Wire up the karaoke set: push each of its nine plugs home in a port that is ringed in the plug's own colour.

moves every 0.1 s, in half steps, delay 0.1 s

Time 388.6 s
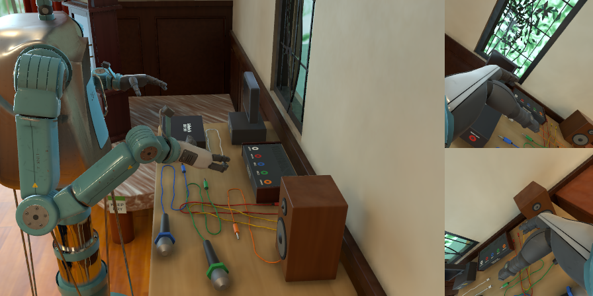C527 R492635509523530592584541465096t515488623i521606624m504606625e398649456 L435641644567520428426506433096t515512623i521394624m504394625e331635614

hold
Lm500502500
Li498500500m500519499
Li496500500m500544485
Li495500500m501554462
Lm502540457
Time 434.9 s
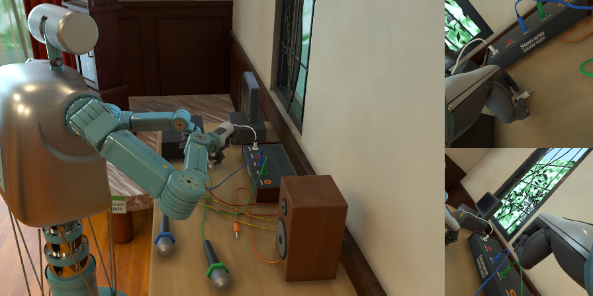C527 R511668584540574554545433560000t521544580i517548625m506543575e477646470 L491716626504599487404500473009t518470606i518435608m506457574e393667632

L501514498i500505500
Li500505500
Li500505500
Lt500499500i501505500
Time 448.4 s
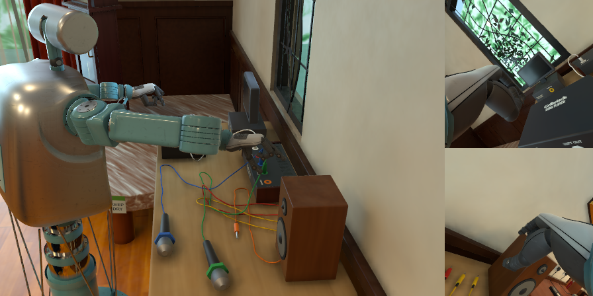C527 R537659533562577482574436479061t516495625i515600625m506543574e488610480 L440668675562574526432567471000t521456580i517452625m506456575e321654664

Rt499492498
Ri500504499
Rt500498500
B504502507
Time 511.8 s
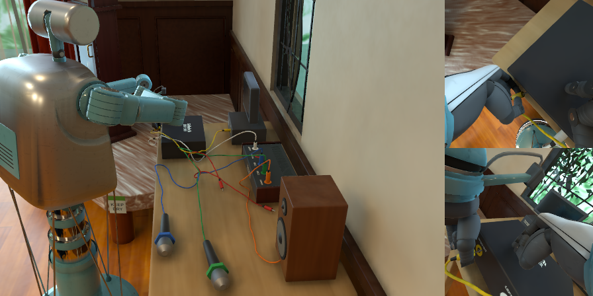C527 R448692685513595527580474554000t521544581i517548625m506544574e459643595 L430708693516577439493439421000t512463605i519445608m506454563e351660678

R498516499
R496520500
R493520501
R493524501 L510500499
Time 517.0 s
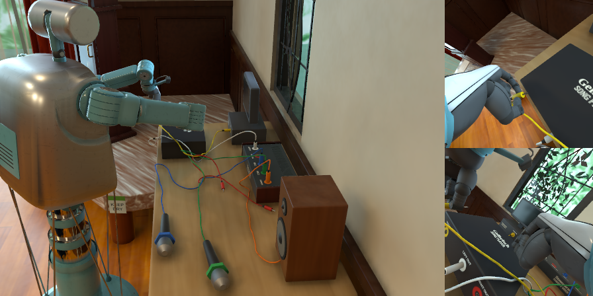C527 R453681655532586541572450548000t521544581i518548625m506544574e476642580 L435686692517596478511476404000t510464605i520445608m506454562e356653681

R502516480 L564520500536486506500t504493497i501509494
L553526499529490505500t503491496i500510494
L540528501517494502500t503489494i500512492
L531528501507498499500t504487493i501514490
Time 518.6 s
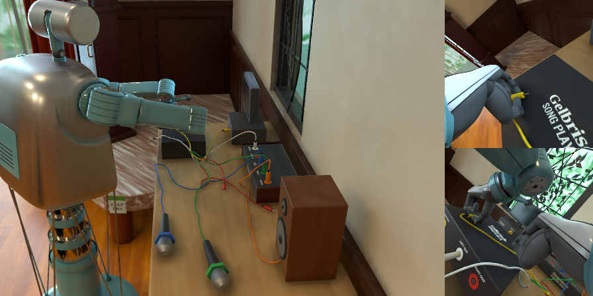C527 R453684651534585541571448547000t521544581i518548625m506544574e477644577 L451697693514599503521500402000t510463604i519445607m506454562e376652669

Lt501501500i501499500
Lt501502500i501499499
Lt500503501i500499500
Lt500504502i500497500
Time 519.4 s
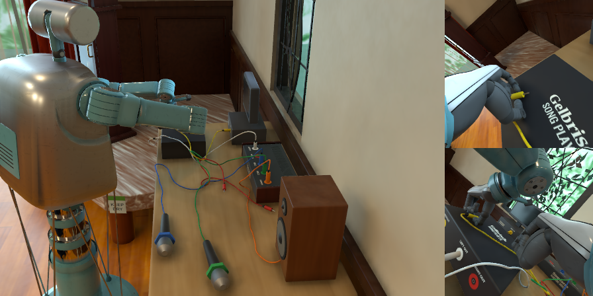C527 R453684651534585541571448547000t521544581i518548625m506544574e477644577 L451697693514599503521500402008t510470605i520439607m506454562e376652669

L500500500t507501502i498497501m500502512
Lt507500501i498500500
Lt505498500i499502499m500501507
L500500500t503496499i501505498m500500497
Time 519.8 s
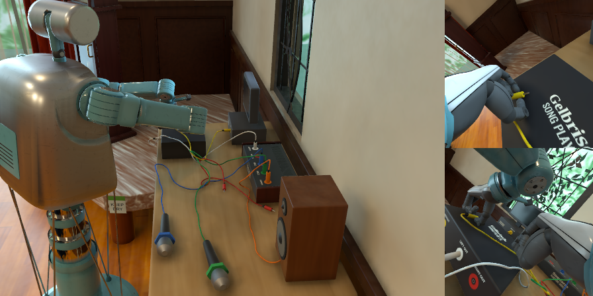C527 R453684651534585541571448547000t521544581i518548625m506544574e477644577 L451697693514599503521500402008t516470606i518438607m506457573e376652669

Lt501496499m500500497
Lt500500501i499497501m500500502
Li499495502m500500502
Lt500502502i499495502m500500502
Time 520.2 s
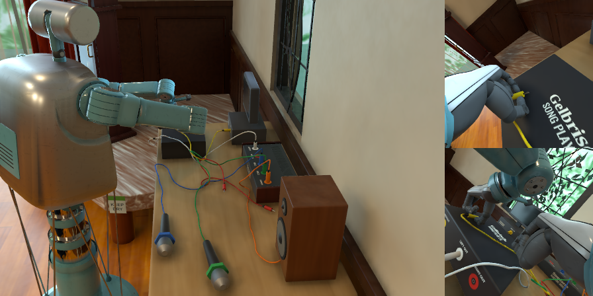C527 R453684651534585541571448547000t521544581i518548625m506544574e477644577 L451697693514599503521500402005t517468605i518439607m506457572e376652669

Lt500501501m500500502
Lt500503501i499496501
L500500500500504500500t500504501i499497500
L499500502500514500500t500504500
L496502503500526500500
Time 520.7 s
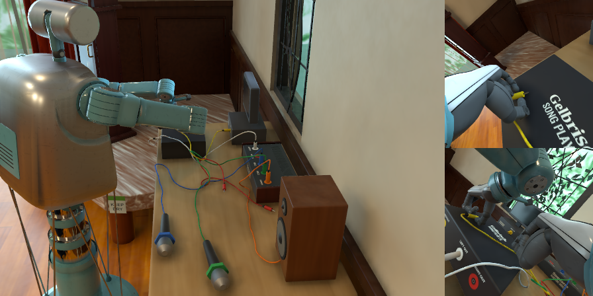C527 R453684651534585541571448547000t521544581i518548625m506544574e477644577 L451697693514599503520500402010t517471607i517434608m506457574e376652669

L494502503500534500500i500501500e464500528
L494502503500538500500
L494504503498534499500i500501500
L496506503498528499500t500499500
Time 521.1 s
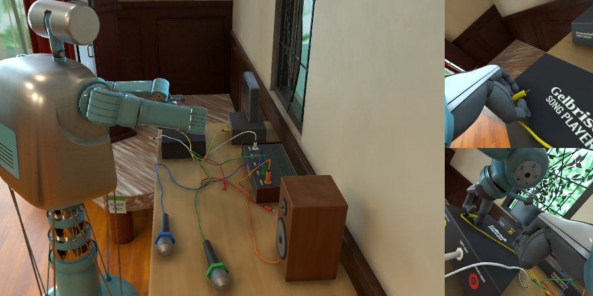C527 R453684651534585541571448547000t521544581i518548625m506544574e477644577 L450697694514599500498501400012t518473606i517434608m506457574e369653674

L496506503500520500500
hold
hold
hold
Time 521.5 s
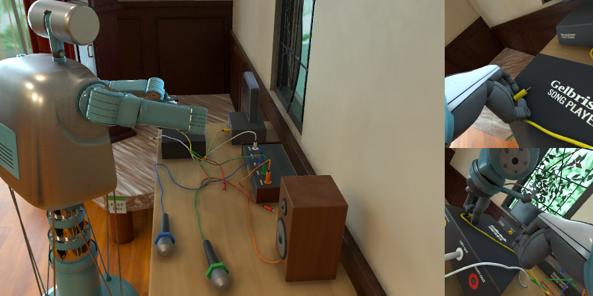C527 R453684651534584541571448547000t521544581i518548625m506544574e477644577 L449697694514599498483501402011t518472606i517435608m506457574e364653677

Lt500496500i501505500
hold
L500506500t500496500
L500506500i500505500
Lt500498501
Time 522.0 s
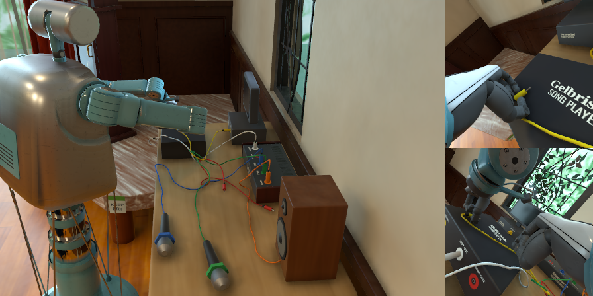C527 R453684651534584541571448547000t521544581i518548625m506544574e477644577 L449697694514599498483500402005t518469606i518439607m506457574e364653677

Lt500498501i500504501
Lt500501500i500500501
Lt500496497i501505497m500500498
Lt501490495i502509494m500500497
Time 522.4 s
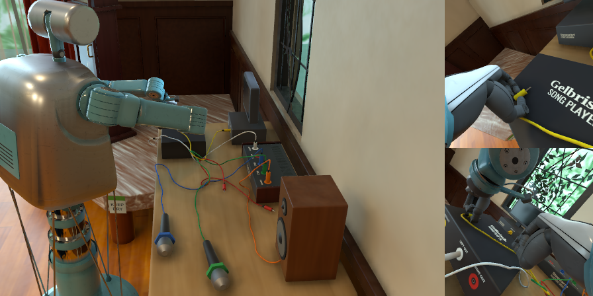C527 R453684651534584541571448547000t521544581i518548625m506544574e477644577 L449697694514599498483501402002t518467606i518443608m506457574e364653677

Lt501487494i502511493m500500497
Lm500500497
Lt501488495i502512494m500500497
Lm500500497
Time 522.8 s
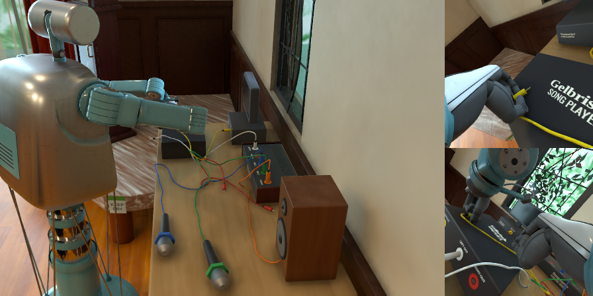C527 R453684651534585541571448547000t521544581i518548625m506544574e477644577 L449697694514599498483500402000t518465605i519444606m507457570e364653677

Lm500500497
Lt502488494m500500497
hold
Lm500500497
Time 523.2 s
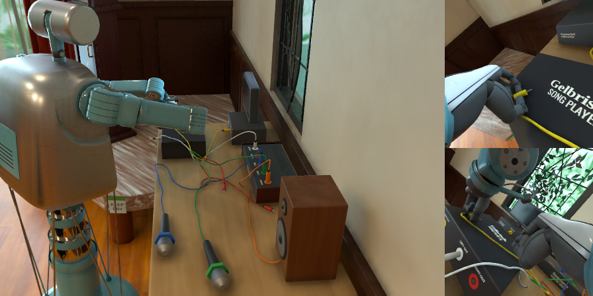C527 R453684651534584541571448547000t521544581i518548625m506544574e477644577 L449697694514599498483501401000t517465605i522445607m507457566e364653677

hold
hold
R498488517498500504500 L493486501491496500500t503485493i499514492m500499499
R496478537495500509500 L481468501480492498500t504483491i500516490
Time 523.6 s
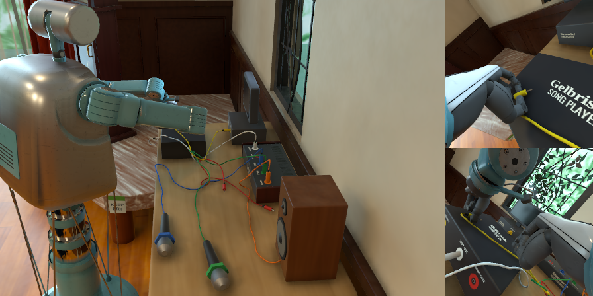C527 R453684651534585541571448547000t521544581i518548625m506544574e477644577 L449697694514599498483500401000t517465605i522444607m507457564e364653677

R493478560492500511500 L458456502472488496500t503484491i500515490m500498499
R490492577488500514500e472484544 L435458499466486495500t503488494i501511493m500499499
R486510593487500516500e458490552 L411474497460482494500t502492496i501508495m500499499e420502530
R488526598488500518500e449498552 L398498495455482494500t502490495i502510494
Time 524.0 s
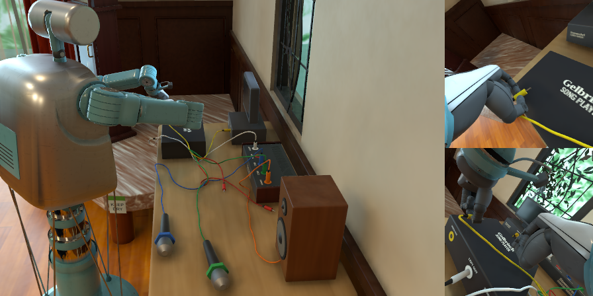C527 R452681665526590535576458550000t521544581i518548625m506544574e474641583 L439689693518596479491480402000t518465606i519444607m507455562e358652681

R488536589488500518500e448504547 L409536496453480495500t502488494i503512493
R491538572490500515500e450506539 L428568498453480495500t502486492i503513491
R493536551494500511500e461508527 L459582500459484496500t501485492i503514491
R495530534496500507500 L485578503466486495500t501484491i503515490m500500501
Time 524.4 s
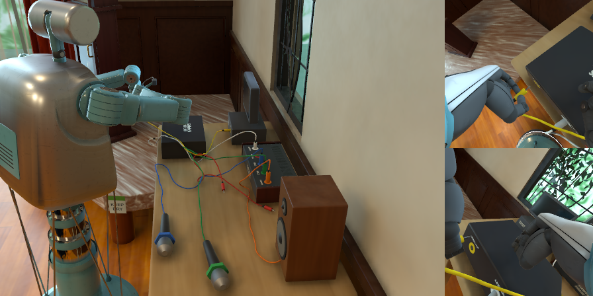C527 R449688681516595527580472553000t521544581i518548625m506544574e463641593 L422697692527584452503450414000t520465605i519444607m507454562e340656683

R499518515 L499564502479490498500i503515491
R502506505 L504546502489494499500t501483491i503516490
L504526502t501482490i503517489
hold
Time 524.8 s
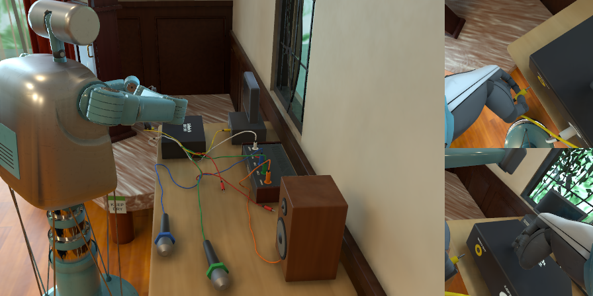C527 R449691685513596526581474553000t521544581i518548625m506544574e459642596 L422709692531576443506438422000t520464606i519444608m507454563e338661680

L500502500500500500500
hold
hold
L507496504500506504500
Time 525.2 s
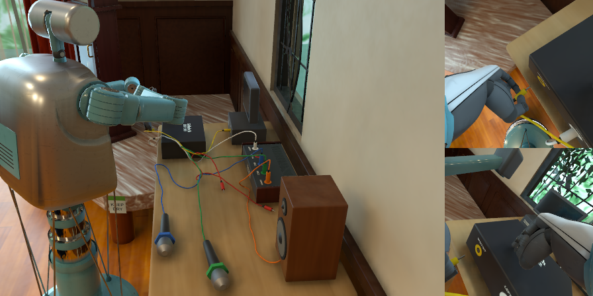C527 R449691685514596526581474553000t521544581i518548625m506544574e459642596 L422709692531576443506438422000t519464606i519444608m507454563e338662679

L513494505500512509500
L520492504501516512500
L521492502501516512500
L517494502
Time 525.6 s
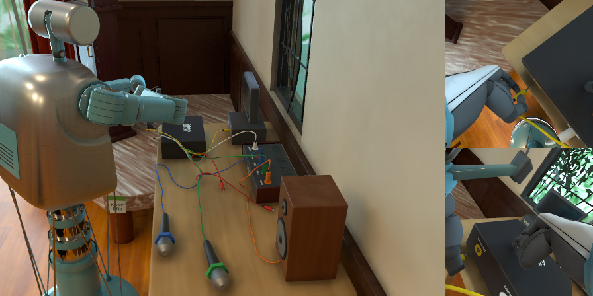C527 R449691684514596526581474553000t521544581i518548625m506544574e459642596 L425708692520578440503438421000t519464606i519444608m507454563e346659680

L511498501
hold
L502500501
hold
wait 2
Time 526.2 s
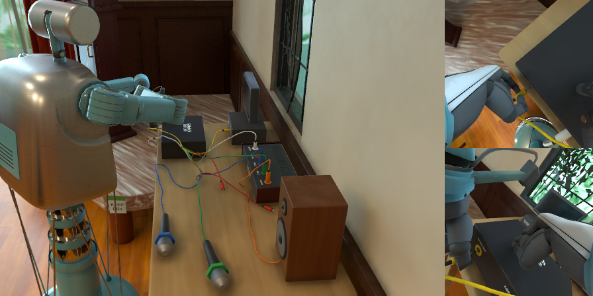C527 R449691685514596526581474553000t521544581i518548625m506544574e459642596 L427708692519578440503438421000t519464606i519444608m507454563e348658680

hold
R500502500
R498510499 L500498500
R496518500 L502498501
R494520499 L504498500
R492520498 L506500501
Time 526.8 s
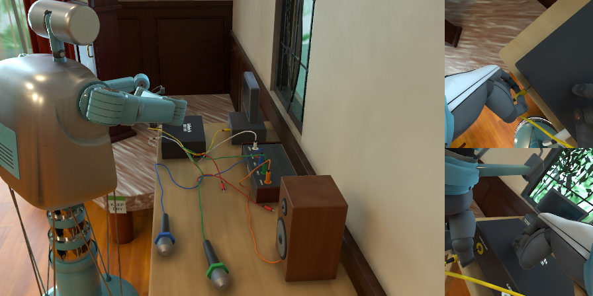C527 R448693684514596526581474553000t521544581i518548624m506544574e459643596 L427707692519578440503438421000t519464606i519444608m507454563e348658680

R491526500499498502500i499500500 L508502502
R491530500 L508502502
hold
R496532500i500497499
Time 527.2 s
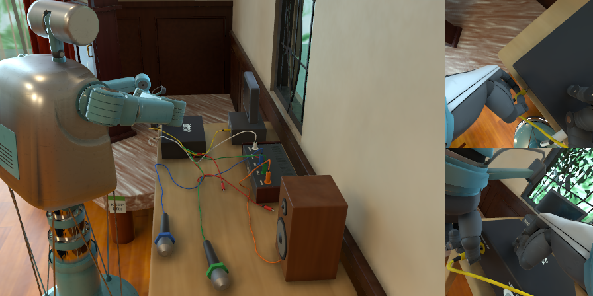C527 R447693684514595528580472553000t521544581i517551625m506544574e458644596 L428707692519578440503439421000t519464606i519444608m507454563e350658680

hold
Ri501496499
Ri501495498 L503502504
Ri501494498 Lt501486493i503515490m500500499
Ri501496499 Lt500491496i502511494
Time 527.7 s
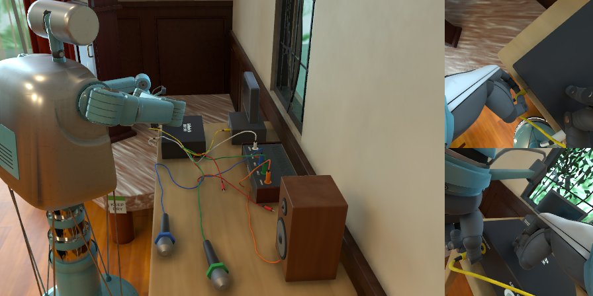C527 R447693685515595528580472553000t521544581i517549625m506544574e458644596 L428707692519578440503439421000t519464606i519444608m507454563e350658680

Ri500497499 Lt500492497i502510495
Ri500496499
Ri501494498 L504502505i501510494
Ri501493497 Lt500489494i500512492
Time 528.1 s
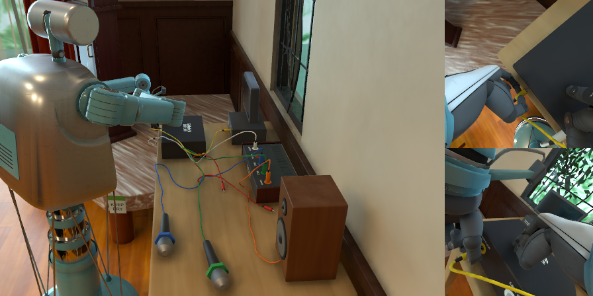C527 R447693685515595528580472553000t521544581i517550625m506544574e458644596 L428707692519578440503439421001t519465607i521444608m507454562e350658680

Ri501494498 Lt501487493i502513491m500500501
Ri501494498 Lt501489494i502511492
Ri501494498 Lt501487493i501513491
Lt501486493i502514491
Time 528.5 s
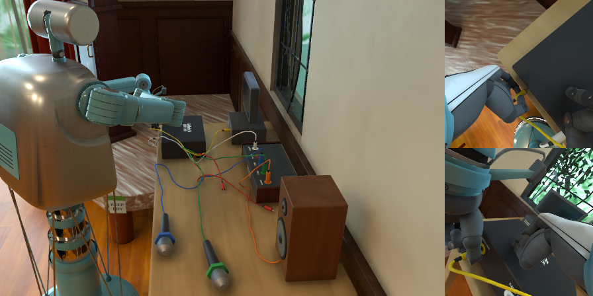C527 R447693685515595528580472553000t521544581i517549625m506544574e458644596 L429707693519578440503439421001t519465606i519444608m507454563e350658680

L505502503t502481489i504518487
L512500502t502479487i504520485
L517498502t503478486i505521484
R495530497 L518498501i505521484
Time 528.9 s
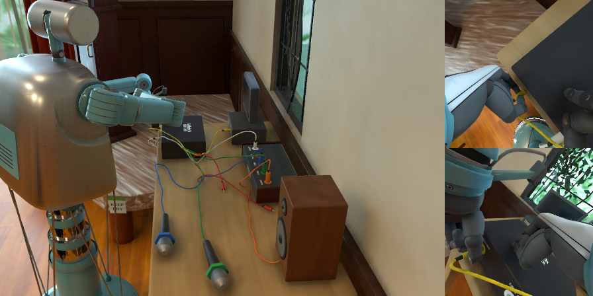C527 R447693685515595528580472553000t521544581i517549625m506544574e458644596 L430707693519578440503439421000t518464606i519444608m507454563e351657680

Ri501493497 L518500501t503479487
L519498499
L522496498
L524496497
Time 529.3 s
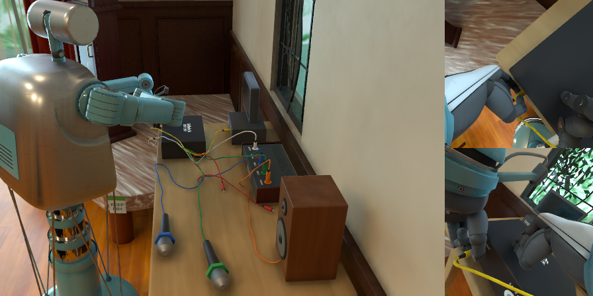C527 R447693685515595528580472553000t521544581i517549625m506544574e458644596 L431707693518578440504439421000t517464606i519444608m507454563e353657679

L526496498
hold
R495528497i501494497 L512498499
R497522496i501494497 L500502500
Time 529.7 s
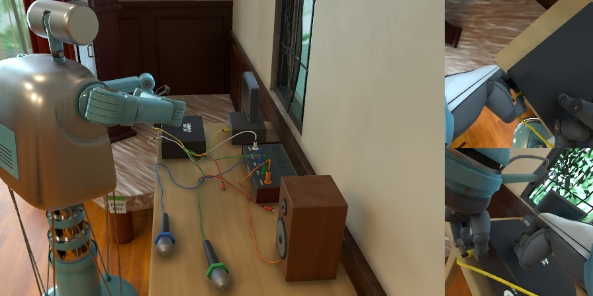C527 R447693685515595528580472553000t521544580i517548625m506544574e458644596 L432707693518578440504439421000t517464606i519444608m507454563e354657679

R502510496i501495497 L496504500
R506496497 L497504501t503479486i505521484
R506488497i501496498
R504488500i500501500
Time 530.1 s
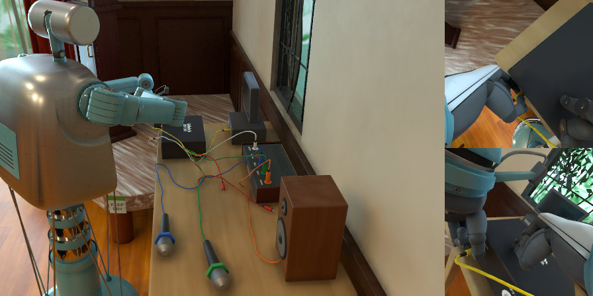C527 R448693684513596526580474554000t521543580i518544623m506544574e459644595 L432707693519578440503439421000t518464606i519444608m507454563e353657679

Ri499505502
hold
Ri500502501
R501498498i500501500 Lt502483490i504516489
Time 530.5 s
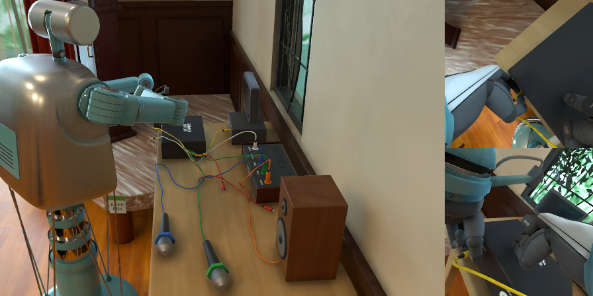C527 R448692684513596526580474554000t521544581i517548624m506544574e459643595 L431707693519578440503439421000t518464606i519444608m507454563e353657679

R506486489504494497500 Lt500494497i501506497
R515470476506486497500e547482471 Lt500501500i500499500
R526458460507478495500i500499500e572474450 Lt500501500
R533450443508470493500e585472430 Lt500501500i500498500
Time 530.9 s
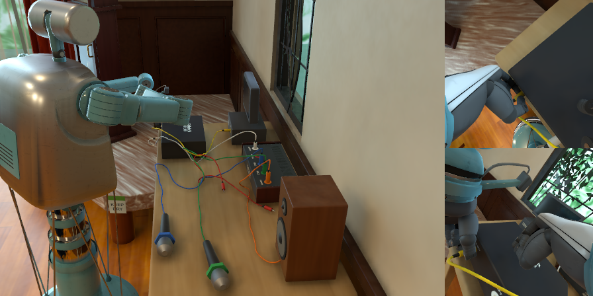C527 R450687681513594530576471558000t521544581i517548624m506544574e464642592 L431707693519578440503439421002t518466606i518443609m507454563e353657679

R540450426512466491500i500499500e594474405 L497502501t500503501i500498500
R547454414512462491500i500501500e594472385 L496500503t500506500i499493500m500501502
R550464407512462491500e586472367 L494494506t499507500i499493499m500501505
R554472404512460491500e570474354 L491484513i499496499m500500506
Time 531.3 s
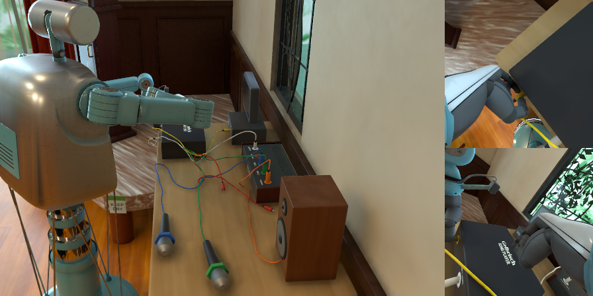C527 R459677666511591541557461572000t521544580i518546624m506544574e483636574 L431707693519578440503438421009t518470607i518438608m507455564e353657679

R555480402512460491500e553476342 L484470521501502498500t499500500m500500506
R556490401512460491500i500502501e534478336 L477462526502508496500t500499500i500498500m500500505
R556496401514460491500e513478337 L472464526508522489500m500501504
R556500401514460491500e495480345 L473470520515536481500t500501500i500497500m500501503
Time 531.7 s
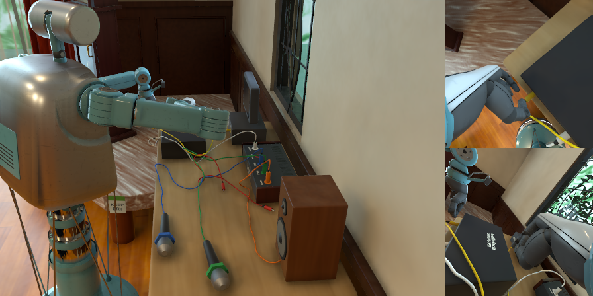C527 R471673643503585552529449581000t521544581i518547624m506544574e494630534 L427700699517579441495441420012t517472607i518434608m507456572e348654683

R554502400512462491500i499501500e480484355 L472476514520544476500
R555502402512462491500e469492372 L471478512520544476500
R550502411512464491500 L474480506516540479500
R545506420511468492500 L479480500515536481500
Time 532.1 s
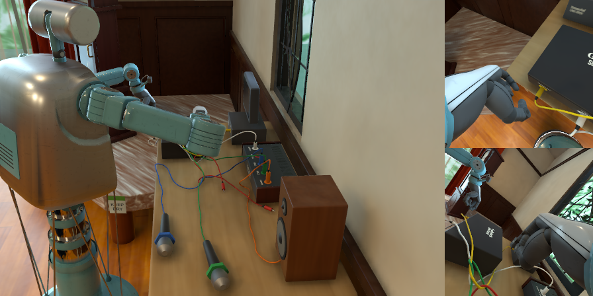C527 R481673626495581559506442581000t521544580i518546624m506544574e491628512 L421696701514583447465454419014t517473607i517432608m507457574e338654684

R540506426508470493500 L488480493515536481500
R541504429508470493500 L501480482516540479500
R537498436507476495500 L513478475517544477500
R529498450506484497500 L521480473518544476500
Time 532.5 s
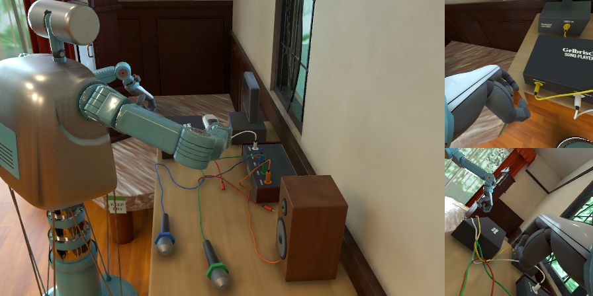C527 R489673610487578562486437576000t521544580i518546624m506544574e484629499 L420691699512587453438470428014t517473607i517432608m507457574e329654685

R518500467 L525482470518544476500
L527484471518546476500
R502500496 L529486472518546476500
L529488472518544476500
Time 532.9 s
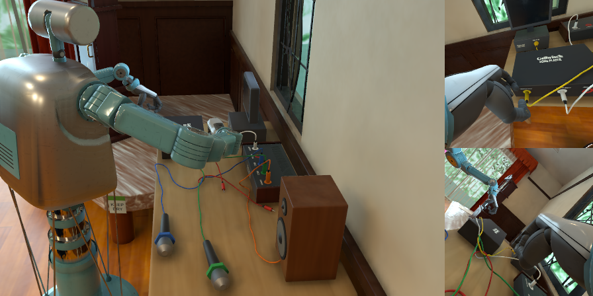C527 R492673605485576563482435574000t521544580i518546624m506544574e483627496 L425688694514591461414491450014t517473607i517432608m507457574e328655684

L529488472520544476500e505502498
L526488473520546475500
L528488474520546475500
L528488474518546476500
